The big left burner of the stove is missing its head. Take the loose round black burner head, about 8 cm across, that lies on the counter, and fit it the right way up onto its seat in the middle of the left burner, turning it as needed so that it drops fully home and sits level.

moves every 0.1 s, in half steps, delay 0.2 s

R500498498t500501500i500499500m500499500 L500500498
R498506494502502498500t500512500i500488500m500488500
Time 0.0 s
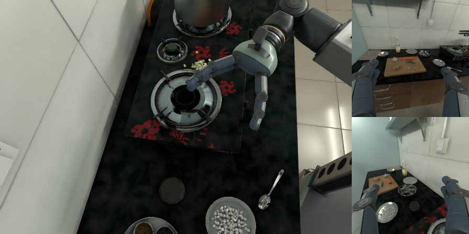C564 R516601308437515423422497563126t500425646i512574647m488574647e571594336 L604600136409525532534500594126t500575645i512426647m488426647e671589138

R495516490502504496500
R487540477506510492500t500511499i500489499m500489499
R478566463511516489500t500502500i500502500m500502500
R471590448515524485500t500507502i500495501m500495501
R465608440519528483500t500499500i500497500m500497500
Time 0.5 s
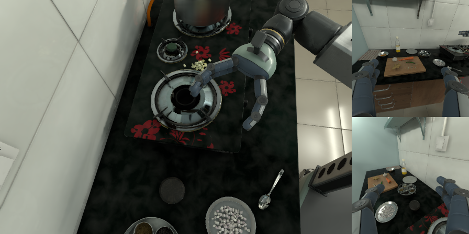C564 R514605306436518426424497565106t500438646i512561647m488561647e571596332 L604600136409525532534500594126t500575645i512426647m488426647e671589138

R463618436521530481500t500501499i500497499m500497499
R461622434521532479500t500500499i500502499m500502499
R457624436521532479500t500513501i500491501m500491501
R449626439521534479500t500501500i500499500m500499500
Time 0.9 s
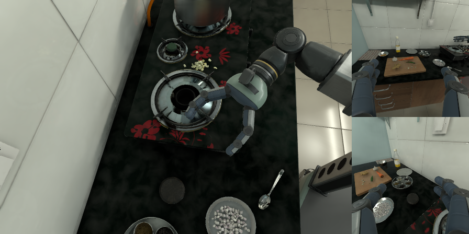C564 R509622298428530438434497575103t500439646i512559647m488559647e572604317 L604600136409525532534500594126t500575645i512426647m488426647e671589138

R445626443521534479500t500508501i500491501m500491501
R443626443521534481500t500495499i500503499m500503499
R449620443519534481500t500496499
R457612444519532483500
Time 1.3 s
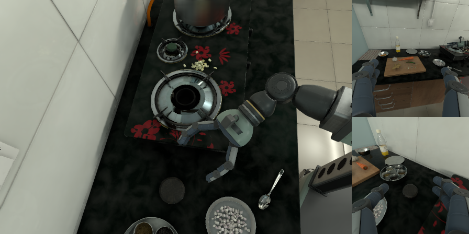C564 R500643289422545456448495586092t500445647i512554647m488554647e568614301 L604600136409525532534500594126t500575645i512426647m488426647e671589138

R466590454515526487500
R476562469512518491500
R483538483508512494500i500501500m500501500
R488520491
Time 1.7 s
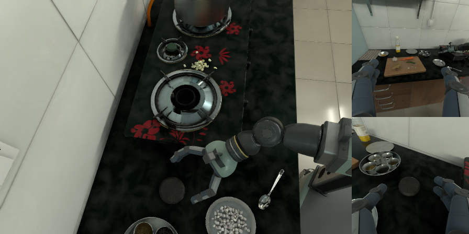C564 R494659281421554472461492592100t500441646i512557647m488557647e565620290 L604600136409525532534500594126t500575645i512426647m488426647e671589138

R492510496502504498500
hold
hold
hold
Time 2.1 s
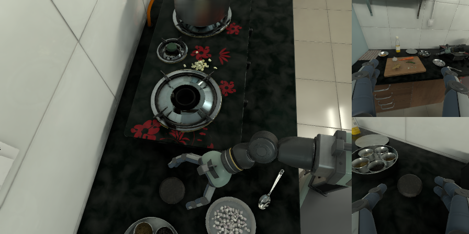C564 R491664280421557478466489593101t500441646i512558647m488558647e563623286 L604600136409525532534500594126t500575645i512426647m488426647e671589138

hold
hold
hold
R500496498
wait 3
R494504498t500503500i500499500m500499500
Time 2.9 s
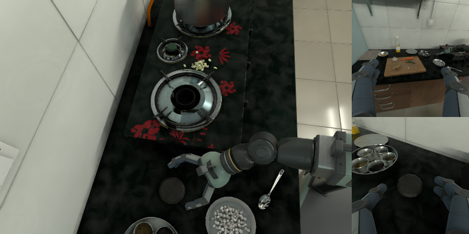C564 R491664279421557478466489593101t500440646i512558647m488558647e562623286 L604600136409525532534500594126t500575645i512426647m488426647e671589138

R486512495t500509501i500493501m500493501
R472528491t500505500i500495500m500495500
R463542486t500510501i500491501m500491501
R463548486t500499500i500499500m500499500
R468544490t500506500i500493500m500493500
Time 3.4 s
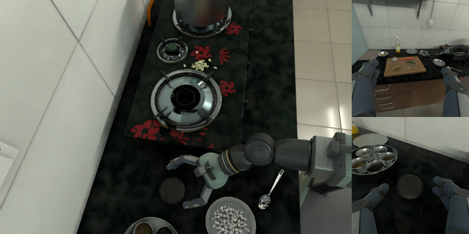C564 R488667279421557478466489593090t500447646i512553647m488553647e559626285 L604600136409525532534500594126t500575645i512426647m488426647e671589138

R478536493t500496499i500503499m500503499
R486526495
hold
Ri500502500m500502500
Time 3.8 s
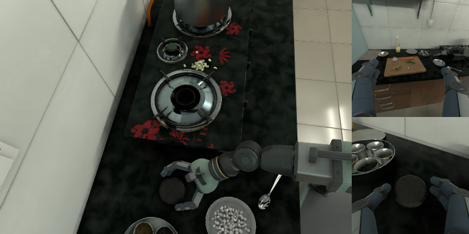C564 R483674277421557478466489593084t500449646i512550647m488550647e554632284 L604600136409525532534500594126t500575645i512426647m488426647e671589138

hold
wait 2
Rt500508500i500494500m500494500
Rt500505500i500497500m500497500
Rt500515500i500490500m500490500
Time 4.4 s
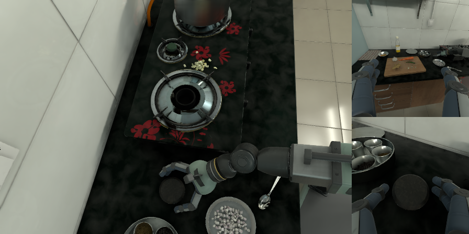C564 R483675277421557478466489593091t500446645i512553647m488553647e554632284 L604600136409525532534500594126t500575645i512426647m488426647e671589138

Rt500507500i500495500m500495500
Ri500495500m500495500
Rt500494500
Rt500508500i500489500m500488500
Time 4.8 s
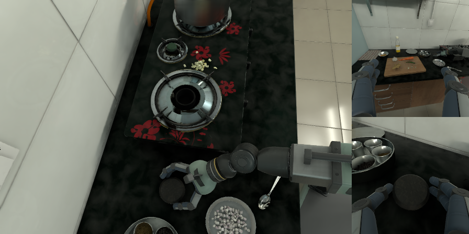C564 R483675277421557478466489593073t500456646i512546646m488547646e554632284 L604600136409525532534500594126t500575645i512426647m488426647e671589138

Rt500522497i500480498m500479498
Rt500530494i500476496m500475496
Rt500523496i500486498m500478497
Ri500491499m500473497
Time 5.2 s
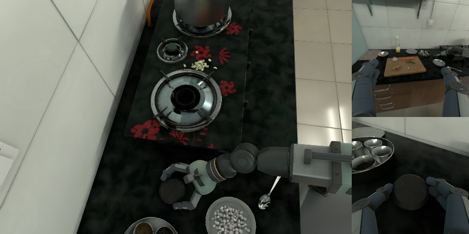C564 R483675277421557478466489593067t500457646i512537646m488545647e554632284 L604600136409525532534500594126t500575645i512426647m488426647e671589138

Rt500512498i500502501m500477498
Rt500508499i500506502m500481499
Rt500505500i500509502m500483500
Rt500503500i500509502m500485500
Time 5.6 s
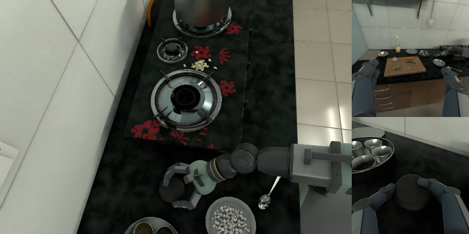C564 R483675277421557478466489593058t500460645i512523644m488548646e554632284 L604600136409525532534500594126t500575645i512426647m488426647e671589138

Rt500502500i500507501m500487500
R500486500t500502500m500489500
R502470502i500504500
R504442508t500503500m500491499
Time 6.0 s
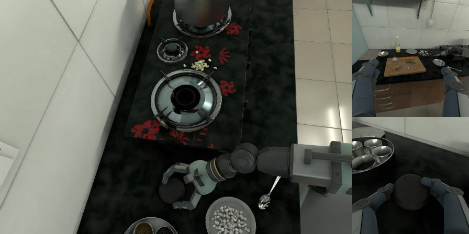C564 R483675277421557478466489593064t500457646i512531646m488545647e554632284 L604600136409525532534500594126t500575645i512426647m488426647e671589138

R505414518
R508388534500504500500
R512376549500508498500t500506499i500499500
R515374563500516496500t500507499m500491499
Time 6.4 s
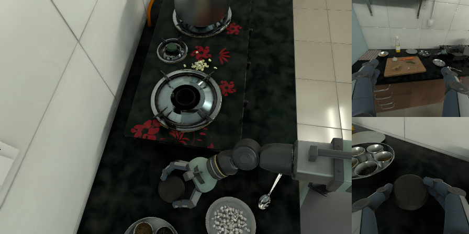C564 R483669278421557478466489593067t500455646i512535646m488544647e555627285 L604600136409525532534500594126t500575645i512426647m488426647e671589138

R518380575500522494500
R522396589500526494500t500506500
R523414605500528492500t500505500i500501500m500492500
R526440619500528492500
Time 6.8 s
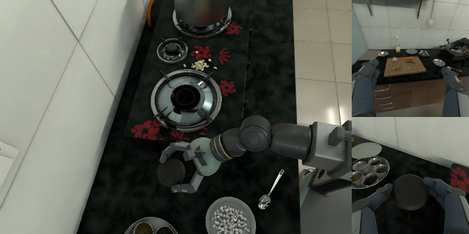C564 R485647289421559485474490596067t500455645i512534646m488544647e558607291 L604600136409525532534500594126t500575645i512426647m488426647e671589138

R527460630500530492500t500504500
R529478636500530492500i500501500
R529490638502530492500m500493499
R529504636502528492500t500505500
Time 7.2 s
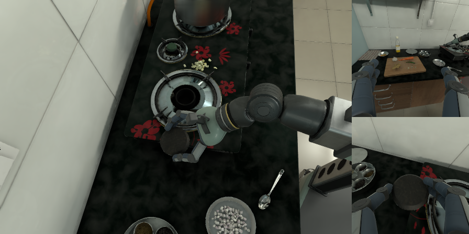C564 R489638308422563497489491599067t500455645i512535646m488544647e560600301 L604600136409525532534500594126t500575645i512426647m488426647e671589138

R529514632502526494500t500506500m500492499
R526524613500520494500
R521532591500514496500m500492500
R515530561
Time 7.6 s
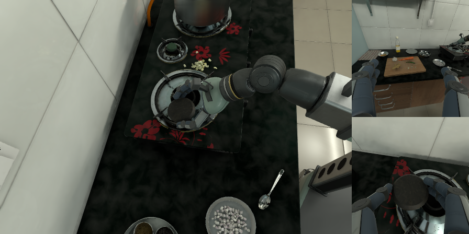C564 R494639330425566509503490600068t500455645i512535646m488544647e561600313 L604600136409525532534500594126t500575645i512426647m488426647e671589138

R508524538t500505500
R505516520
R503510510
hold
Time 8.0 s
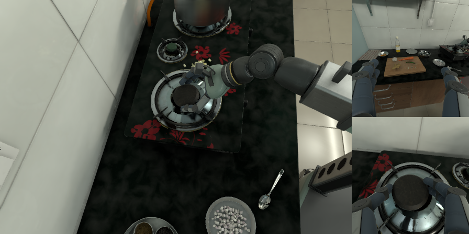C564 R496644340427567512507491599067t500455645i512535646m488544647e561603319 L604600136409525532534500594126t500575645i512426647m488426647e671589138

Rt500506500i500499500
hold
hold
R498506504
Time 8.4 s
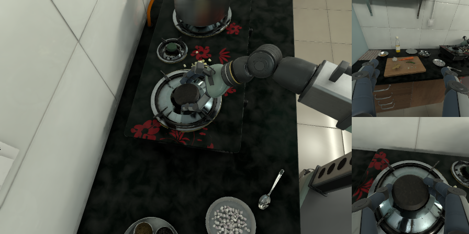C564 R496645341427567512507490599067t500455646i512535646m488544647e561604319 L604600136409525532534500594126t500575645i512426647m488426647e671589138

R495514510t500505500
R492516510
R490512507t500504500i500501500
R492508502502500506500
R496506500503500512500t500505500
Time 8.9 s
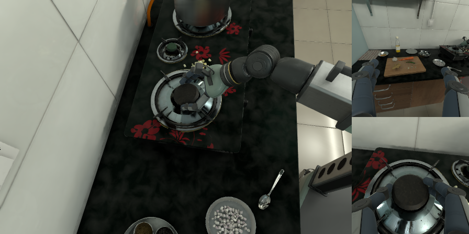C564 R495647343427567512507490599067t500455646i512534646m488544647e560606320 L604600136409525532534500594126t500575645i512426647m488426647e671589138

R502508498503500518500t500506500i500499500
R506508498503500520500m500491499
R506508498503500516500t500507499
hold
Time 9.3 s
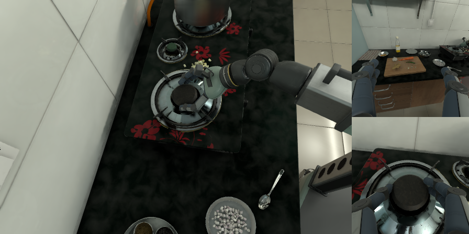C564 R495649343423563512508490599067t500455646i512535646m488544647e561609320 L604600136409525532534500594126t500575645i512426647m488426647e671589138

Rt500506500
R502500498t500505500i500501500
Rt500504500m500492500
hold
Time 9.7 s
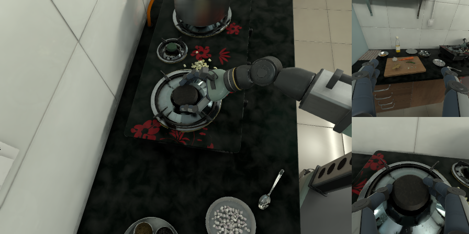C564 R495650343419557513508489599067t500455645i512534646m488544647e564612320 L604600136409525532534500594126t500575645i512426647m488426647e671589138

Rt500503500m500494500
Rt500501500m500498500
R500498498t500499500m500501500
Rt500497500i500503500m500503500
R500494500t500495500i500505500m500505500
R502484500t500483500i500523501m500517500
R506466498t500474500i500533501m500526500
R516436497t500478500m500520500
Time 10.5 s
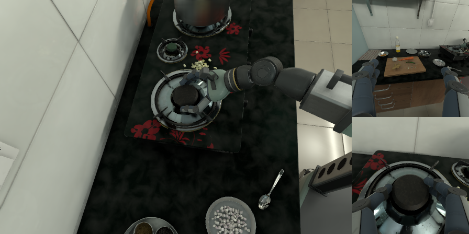C564 R495650343419557513508489599075t500451645i512538646m488548647e564612320 L604600136409525532534500594126t500575645i512426647m488426647e671589138

R526408493t500488500m500513499
R538392492t500494499i500509498m500505499
R547390490t500496500i500506499m500503500
R545408490t500498500
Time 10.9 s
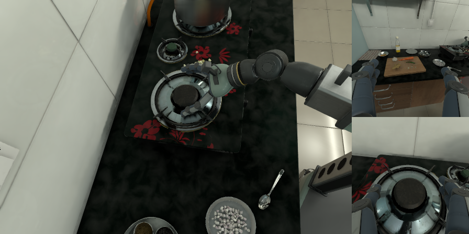C564 R498640343419557513508489599126t500427646i512569647m488572647e568602319 L604600136409525532534500594126t500575645i512426647m488426647e671589138

R534432492
R520460495t500501500
hold
hold
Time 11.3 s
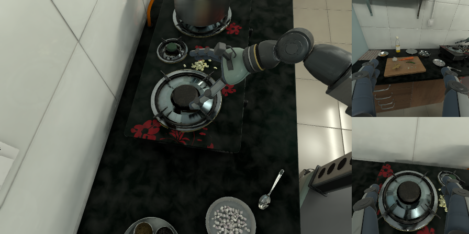C564 R504626341419558513508489599126t500425646i512574646m488574647e573593317 L604600136409525532534500594126t500575645i512426647m488426647e671589138

hold
hold
hold
hold
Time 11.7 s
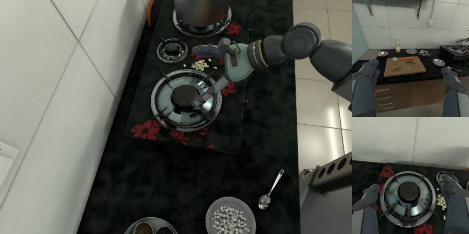C564 R505625341419557513508489599126t500425646i512574647m488574647e573592317 L604600136409525532534500594126t500575645i512426647m488426647e671589138

hold
hold
hold
hold
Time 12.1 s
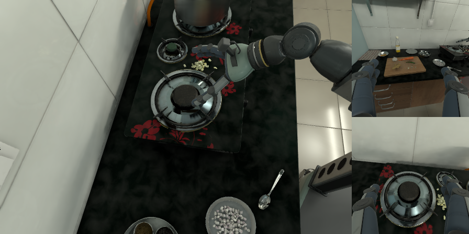C564 R505625341419557513508489599126t500425646i512574647m488574647e573592317 L604600136409525532534500594126t500575645i512426647m488426647e671589138

hold
hold
hold
hold
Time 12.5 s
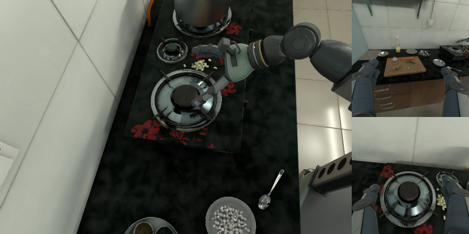C564 R505625341419557513508489599126t500425646i512574647m488574647e573592317 L604600136409525532534500594126t500575645i512426647m488426647e671589138

done
